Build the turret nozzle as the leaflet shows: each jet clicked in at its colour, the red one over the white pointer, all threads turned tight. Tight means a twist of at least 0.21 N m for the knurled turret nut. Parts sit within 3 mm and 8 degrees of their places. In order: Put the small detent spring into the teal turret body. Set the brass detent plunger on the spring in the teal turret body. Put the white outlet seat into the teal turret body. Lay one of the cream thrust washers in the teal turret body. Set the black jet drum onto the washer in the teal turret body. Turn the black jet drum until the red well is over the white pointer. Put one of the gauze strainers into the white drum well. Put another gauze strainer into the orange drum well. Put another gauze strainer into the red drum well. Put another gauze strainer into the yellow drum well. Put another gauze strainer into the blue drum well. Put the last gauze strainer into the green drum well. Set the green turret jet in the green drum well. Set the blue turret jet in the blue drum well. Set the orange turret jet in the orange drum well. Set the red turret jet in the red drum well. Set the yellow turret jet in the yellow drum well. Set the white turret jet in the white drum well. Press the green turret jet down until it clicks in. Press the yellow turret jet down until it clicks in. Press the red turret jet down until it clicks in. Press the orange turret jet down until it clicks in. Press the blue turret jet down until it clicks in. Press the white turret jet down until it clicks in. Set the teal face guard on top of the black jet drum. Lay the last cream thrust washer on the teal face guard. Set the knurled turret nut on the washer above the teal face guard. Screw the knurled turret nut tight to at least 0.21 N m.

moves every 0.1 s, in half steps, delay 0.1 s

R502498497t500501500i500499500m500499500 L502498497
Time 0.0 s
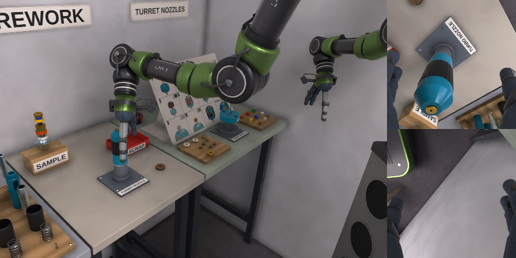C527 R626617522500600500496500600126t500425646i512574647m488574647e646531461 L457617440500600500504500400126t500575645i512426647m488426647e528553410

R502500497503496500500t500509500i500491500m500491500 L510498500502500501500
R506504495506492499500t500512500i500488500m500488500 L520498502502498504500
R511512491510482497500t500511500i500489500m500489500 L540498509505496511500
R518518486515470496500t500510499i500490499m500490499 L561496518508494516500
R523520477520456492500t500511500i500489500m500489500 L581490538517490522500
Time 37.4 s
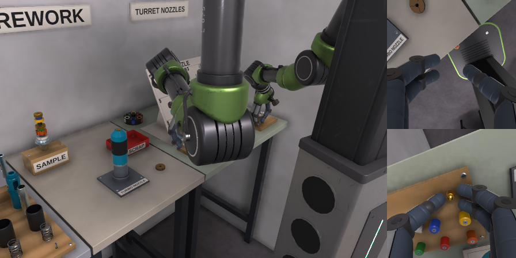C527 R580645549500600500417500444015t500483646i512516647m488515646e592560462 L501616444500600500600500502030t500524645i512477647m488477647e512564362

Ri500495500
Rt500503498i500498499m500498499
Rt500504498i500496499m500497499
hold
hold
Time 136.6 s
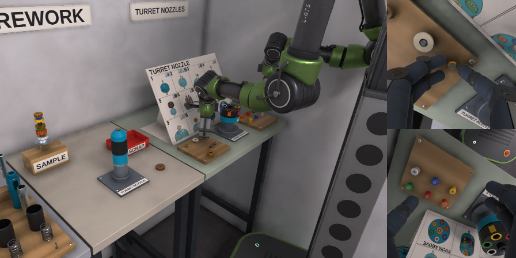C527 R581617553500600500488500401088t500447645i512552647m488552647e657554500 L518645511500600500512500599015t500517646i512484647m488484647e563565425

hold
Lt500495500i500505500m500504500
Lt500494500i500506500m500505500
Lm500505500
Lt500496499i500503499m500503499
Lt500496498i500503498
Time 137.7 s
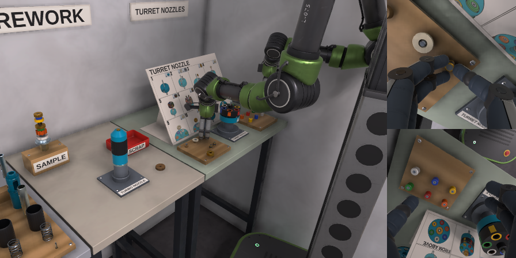C527 R581617553500600500488500401088t500447645i512552647m488552647e657554500 L518645511500600500512500599003t500510645i512488647m488492645e563565425

L503482500
L506460499500498500500
L524434502
L547418506500496500500
L569408511
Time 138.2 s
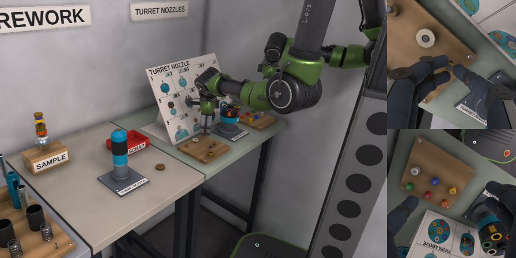C527 R581617553500600500488500401088t500447645i512552647m488552647e657554500 L520637511500600500511500599003t500510645i512488647m488492645e565565422

L584406518500496500500
L594414524500494500500
L601424535500494497500
L600440549500494497500
L592458564501494498500
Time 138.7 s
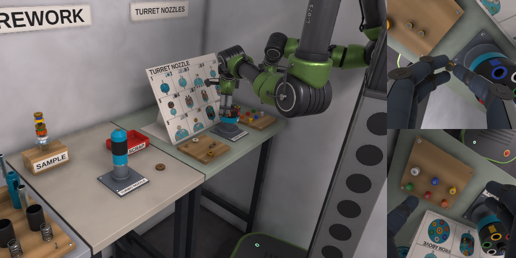C527 R582617553500600500488500401088t500447645i512552647m488552647e657554500 L540619517500600500507500600003t500510645i512488647m488492645e566565418

L574480577500494500500
L552498585500494500500
L528508578
L513510563501498498500
L503506537
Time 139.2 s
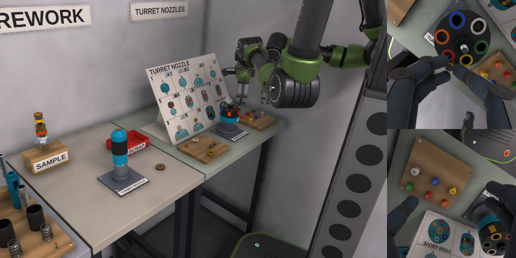C527 R582617554500600500488500401088t500447645i512552647m488552647e657554500 L552616532499600499504501600003t500510645i512488647m488492645e564564430

L500502516
hold
hold
hold
L500508497
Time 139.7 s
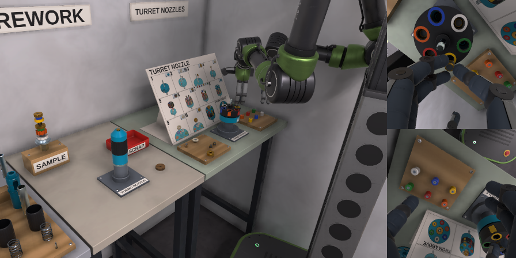C527 R582617553500600500488500401088t500447645i512552647m488552647e657554500 L552617537500600500503500600003t500510645i512488647m488492645e563564434

L500516497
L499520494
L501518496t500499500i500504499
L500512497i500501500
Lt500501500i500499500m500499500
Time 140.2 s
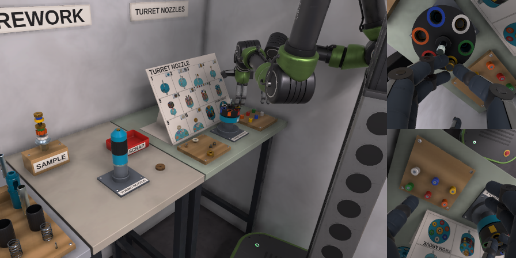C527 R582617554500600500488500401088t500447645i512552647m488552647e657554500 L552620537500600500503500600003t500510645i512488647m488492645e563564434

Lt500502500i500498500m500497500
Lt500503500i500496500m500496500
Lt500504500i500495500m500495500
Lt500504500i500495500
Lt500504500i500496500
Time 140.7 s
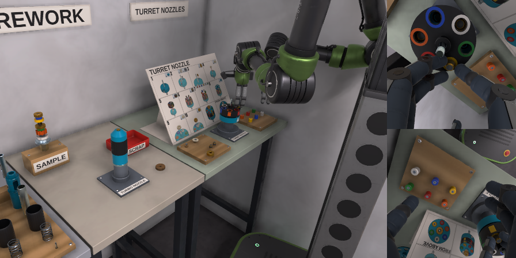C527 R582617554500600500488500401088t500447645i512552647m488552647e657554500 L552620537500600500503500600011t500514645i512485647m488488645e563564434

Li500497500
Li500497500
Lt500501500
hold
Li500499501
Li500500501
L501496498m500498501
L500484497t500497499i500502499m500501500
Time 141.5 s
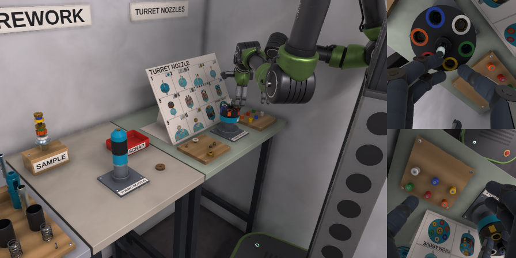C527 R582617554500600500488500401088t500447645i512552647m488552647e657554500 L552620537500600500503500600016t500517645i512481647m488486645e563564434

L501472493t500500501i500503499m500498501
L499466479500502500500t500501501i500503500
L496472461500504500500t500501500
L490484431500508500500
L480498408500508500500
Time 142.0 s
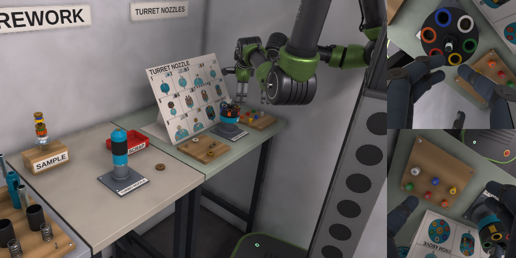C527 R582617554500600500488500401088t500447645i512552647m488552647e657554500 L552615533500600500505500600016t500517646i512484647m488485646e564565428

L468514395500506500500
L454528396
L439542405500500500500
L428552414500498500500
L422560425499496502500
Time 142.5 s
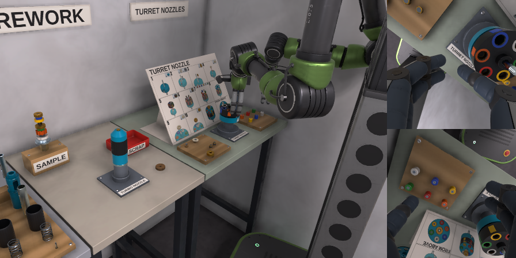C527 R582617553500600500488500401088t500447645i512552647m488552647e657554499 L542620511500600500508499600015t500517645i512484647m488484647e569564411

L421564432499494502500
L422564437499494502500
L428560443500494500500
L442550454
L457536467499496502500
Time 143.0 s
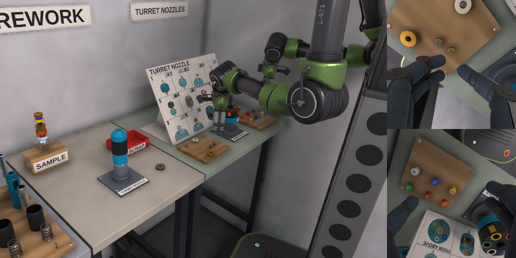C527 R582617553500600500488500401088t500447645i512552647m488552647e657554500 L527633498501600500504500600015t500517645i512484647m488484647e573564409

L476520482
L489508491
hold
hold
hold
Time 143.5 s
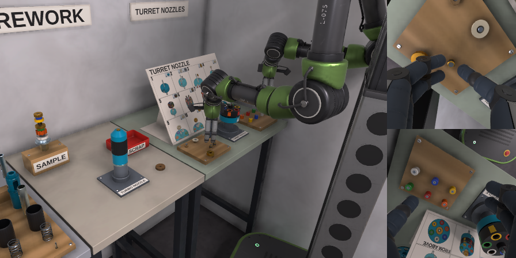C527 R582617553500600500488500401088t500447645i512552647m488552647e657554500 L522637494500600500503500600015t500517645i512484647m488484647e574564410

hold
hold
hold
L502500501
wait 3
L501510498
L501522496
L501532496
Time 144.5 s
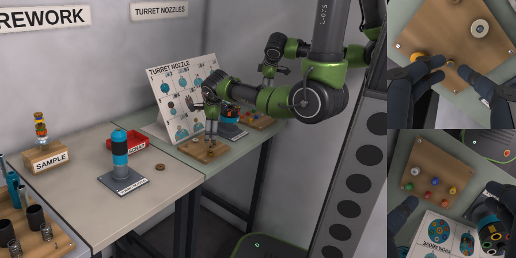C527 R582617553500600500488500401088t500447645i512552647m488552647e657554500 L522639494500600500503500600015t500517645i512484647m488484647e573564411

L500534497
L500528500
L500520500
L500510500
hold
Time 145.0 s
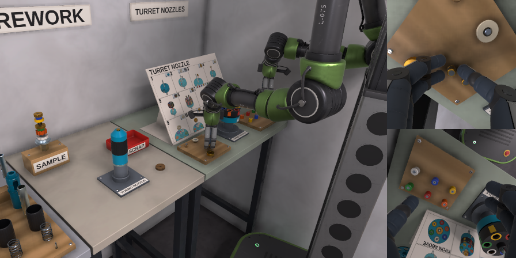C527 R582617553500600500488500401088t500447645i512552647m488552647e657554500 L522645494500600500503500600015t500517645i512484647m488484647e573564412

hold
Lt500497500i500505499m500504500
Lt500496500m500505500
Li500505500m500505500
Lt500500501i500501500m500501500
Lt500498499i500502499m500502499
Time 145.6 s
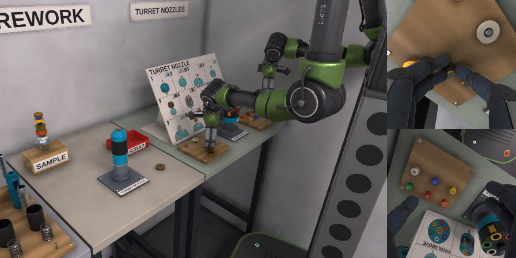C527 R582617553500600500488500401088t500447645i512552647m488552647e657554500 L522645494500600500503500600008t500513645i512488646m488488647e573564412

hold
Lt500496499i500502500m500503499
Lt500498499i500501500
Lt500498500
hold
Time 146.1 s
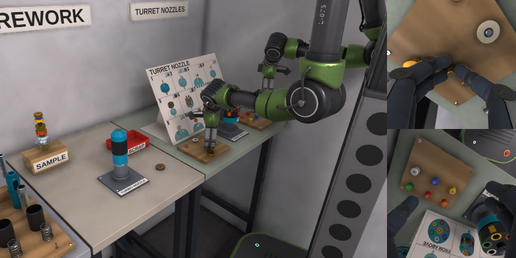C527 R582617553500600500488500401088t500447645i512552647m488552647e657554500 L522645494500600500503500600005t500512645i512491646m488489647e573564412

hold
L502480501m500504499
L503460505
L509436523
L515422544
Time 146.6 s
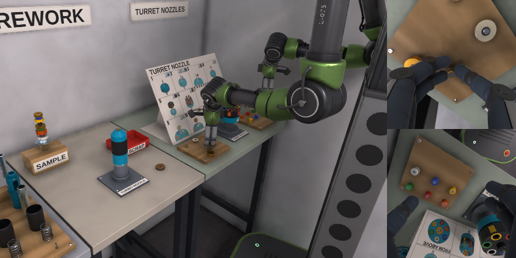C527 R581617553500600500488500401088t500447645i512552647m488552647e657554500 L522641494500600500503500600005t500512645i512491646m488489647e573564411

L522414570
L526412587
L532416599501500498500
L535422605
L539442606
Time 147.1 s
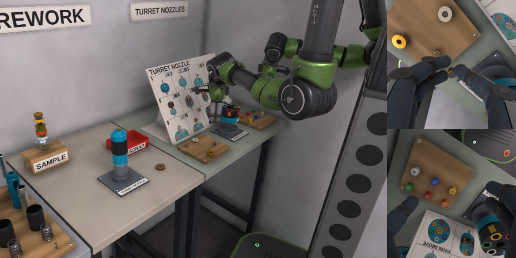C527 R582617553500600500488500401088t500447645i512552647m488552647e657554500 L527623511500600500503500600005t500512645i512491646m488489647e566565419

L540462601
L537484583
L531496563
L519502537
hold
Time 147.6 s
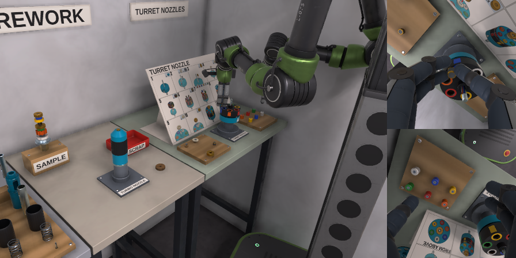C527 R582617554500600500488500401088t500447645i512552647m488552647e657554500 L534617531500600500503500600005t500512645i512491646m488489647e562564432

hold
hold
hold
hold
hold
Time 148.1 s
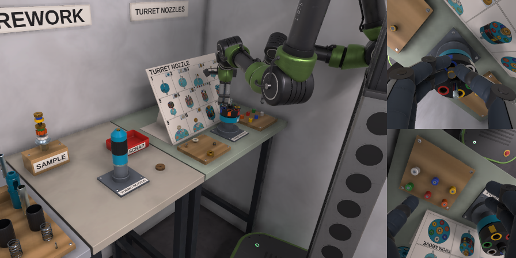C527 R582617554500600500488500401088t500447645i512552647m488552647e657554500 L535617532500600500503500600005t500512645i512491646m488489647e561564432

L500500497
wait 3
L503506497
L504514495
L504518495
L503516497i500501500m500503499
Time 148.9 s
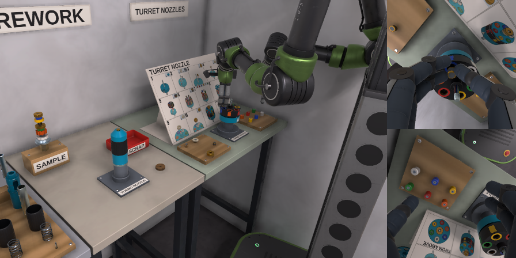C527 R582617554500600500488500401088t500447645i512552647m488552647e657554500 L535619531500600500503500600005t500512645i512491646m488489647e562564432

L501510498t500499500m500501500
Lt500501500i500499500m500499500
Lt500502500i500497500m500498500
Lt500504500i500495500m500496500
hold
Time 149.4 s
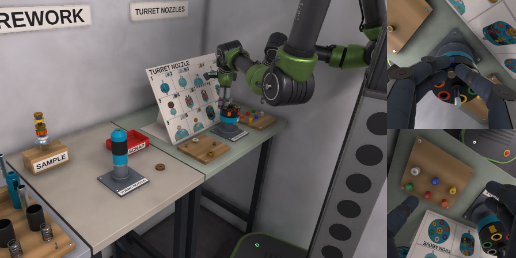C527 R582617554500600500488500401088t500447645i512552647m488552647e657554500 L535620531500600500503500600009t500514645i512489646m488487647e562564432

Lt500503500m500497500
Lt500502500m500498500
Lt500502500m500498500
Lm500499500
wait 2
L498488499t500504500i500496500m500497500
L494478501t500505500i500495501
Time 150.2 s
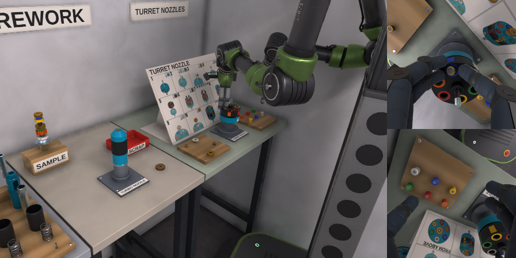C527 R582617554500600500488500401088t500447645i512552647m488552647e657554500 L535620531500600500503500600016t500518645i512486646m488484647e562564432

L482478506t500502500
L471488510
L471502510
L480512509t500499500i500499500
L494514508
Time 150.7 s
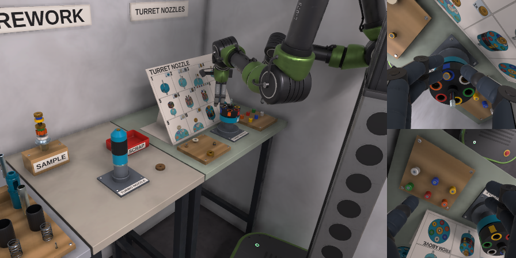C527 R581617554500600500488500401088t500447645i512552647m488552647e657554500 L530619533500600500503500600022t500521645i512482647m488481647e560564435

L505510507
L512506505
L513502506
hold
L506498499
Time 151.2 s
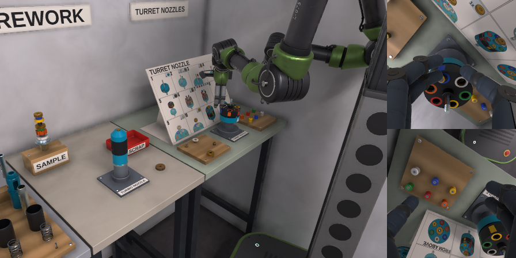C527 R582617554500600500488500401088t500447645i512552647m488552647e657554500 L532620535500600500503500600022t500520645i512481647m488481647e560563436

L504490495
L506482490
L515482482
L522488474
L519494480
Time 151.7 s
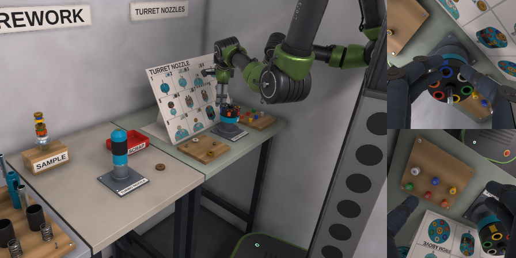C527 R581617554500600500488500401088t500447645i512552647m488552647e657554500 L534618533500600500503500600022t500520645i512481647m488481647e561564433

L512498486
hold
L501500498
hold
hold
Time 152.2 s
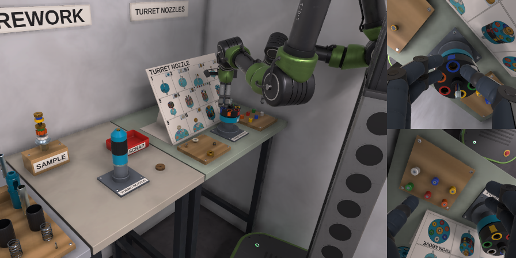C527 R581617554500600500488500401088t500447645i512552647m488552647e657554500 L535617531500600500503500600022t500520645i512481647m488481647e562564432

hold
L495494488500506500500t500499500i500501500m500501500
L489492475500514500500t500497499i500503499m500503499
L482494459500522500500t500499500i500501500m500501500
L477500447500530500500t500497499i500503499m500503499
L476514438500536500500t500500501i500500501m500501500
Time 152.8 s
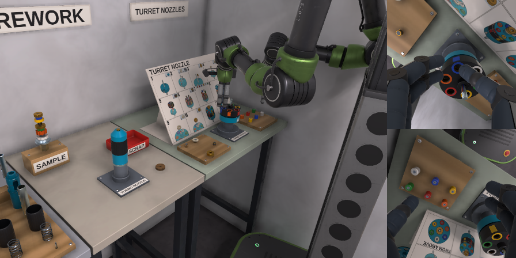C527 R582617554500600500488500401088t500447645i512552647m488552647e657554500 L533617527500600500512500599019t500518645i512483646m488483646e562564428

L477524437500540500500t500498500i500502500m500502500
L481538435500542500500t500500501i500501501m500500501
L483548436500542500500t500497499i500502499m500502500
L484556438500542500500t500500501i500500499m500500501
L487560440500540500500i500499500m500500499
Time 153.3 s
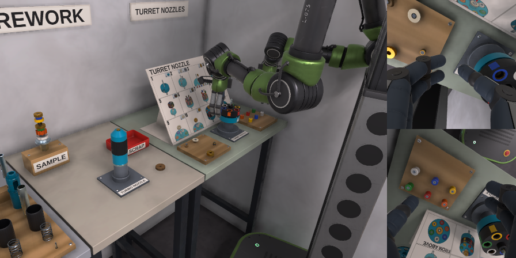C527 R582617553500600500488500401088t500447645i512552647m488552647e657554500 L528624513500600500541500591015t500516645i512485646m488484647e565565422

L488560443500540500500i500499501m500499500
L490556447500536500500
L493544458500530500500t500500499
L496532468500522500500
hold
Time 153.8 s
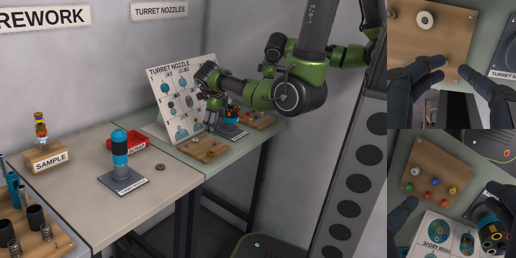C527 R581617553500600500488500401088t500447645i512552647m488552647e657554500 L526636502501600500564499577016t500517646i512484647m488484647e566565420

L499508492
hold
hold
hold
L500510500
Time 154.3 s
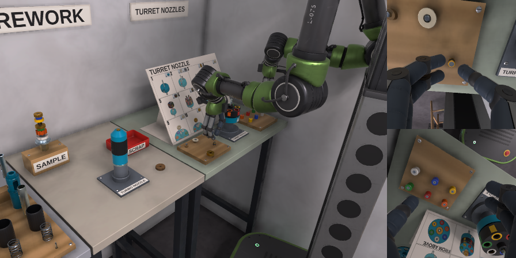C527 R582617553500600500488500401088t500447645i512552647m488552647e657554500 L526638500501600500567500575016t500517645i512484647m488484647e566565420

L500522500500500503500
L500530500
L500532500
L501528498500500500500
L501520498
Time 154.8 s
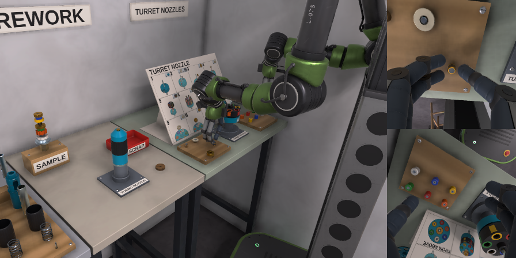C527 R582617553500600500488500401088t500447645i512552647m488552647e657554500 L526643500500600500567500575016t500517645i512484647m488484647e565565421

L501510498
hold
hold
L501500498t500497500i500505500m500504500
Lt500496500i500506499m500505500
Lt500496500m500505500
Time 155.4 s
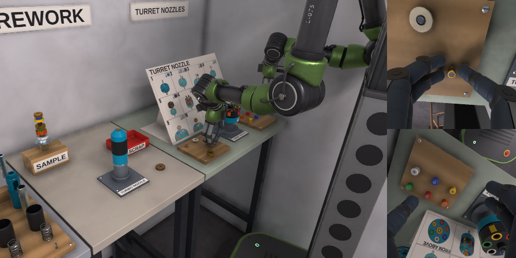C527 R582617553500600500488500401088t500447645i512552647m488552647e657554500 L526645500500600500567500575013t500516645i512486647m488485647e565565422

Lt500498500i500501500m500501500
Lt500497499i500503499m500502499
hold
Lm500503499
hold
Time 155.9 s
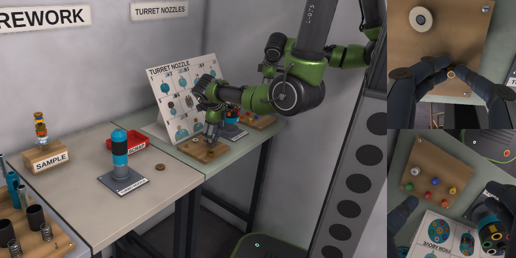C527 R581617553500600500488500401088t500447645i512552647m488552647e657554500 L526645500500600500567500575006t500512645i512490646m488488646e565565422

hold
L500484500
L500464503500502500500
L500444518500508500500
L500430537500514500500
